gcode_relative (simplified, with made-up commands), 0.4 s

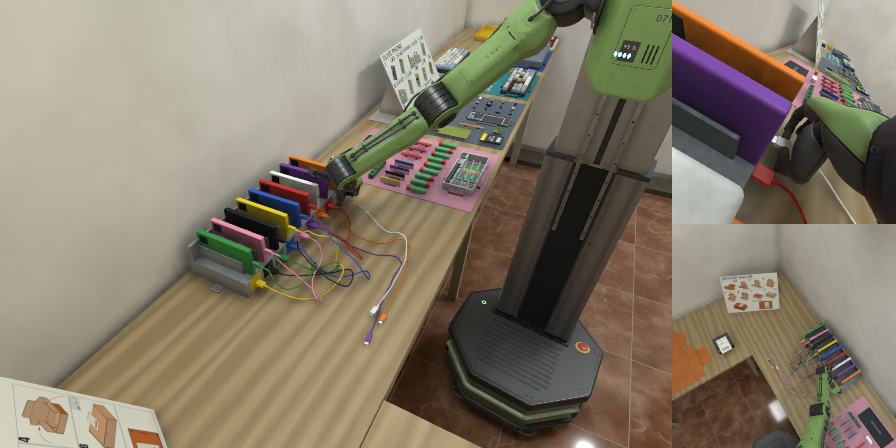R 315 -584 19, -3 -19 -98, -98 -21 7, 4, tips 17 34 106, 20 59 108, 7 45 62, -10 43 56. Base. Camera 1173 46 789, -62 -47 -63, -59 80 -2

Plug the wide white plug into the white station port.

G91 G1 X0.0 Y-0.2 Z0.5 A0.1 B-0.2 C-0.1 S0.0
M100 (thumb) 1.7 10.1 -6.9
M100 (index) 1.9 -7.2 -6.9
M100 (middle) 0.0 -0.2 1.4
